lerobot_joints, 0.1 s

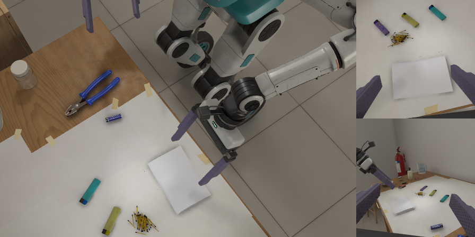R joints 40 48 -63 131 26 -16 -132, 422 46 237, 45 89 -7, 85 -45 -29, 128. L joints 23 105 -37 115 -94 39 18, 466 467 146, 57 -5 -82, -9 -100 -1, 128. Torso joints 302. Camera 694 789 1280, -22 -35 -91, -82 58 -3
{"right_j1.pos": 39.8, "right_j2.pos": 48.3, "right_j3.pos": -62.6, "right_j4.pos": 131.0, "right_j5.pos": 26.3, "right_j6.pos": -16.2, "right_j7.pos": -132.5, "right_grip.pos": 100, "left_j1.pos": 23.0, "left_j2.pos": 104.8, "left_j3.pos": -36.8, "left_j4.pos": 115.5, "left_j5.pos": -94.0, "left_j6.pos": 38.9, "left_j7.pos": 18.1, "left_grip.pos": 100, "t1.pos": 302.2}

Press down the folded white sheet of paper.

{"right_j1.pos": 39.8, "right_j2.pos": 48.2, "right_j3.pos": -62.6, "right_j4.pos": 131.0, "right_j5.pos": 26.3, "right_j6.pos": -16.4, "right_j7.pos": -132.5, "right_grip.pos": 100, "left_j1.pos": 25.0, "left_j2.pos": 110.7, "left_j3.pos": -43.4, "left_j4.pos": 118.8, "left_j5.pos": -92.7, "left_j6.pos": 29.9, "left_j7.pos": 18.2, "left_grip.pos": 100, "t1.pos": 302.1}
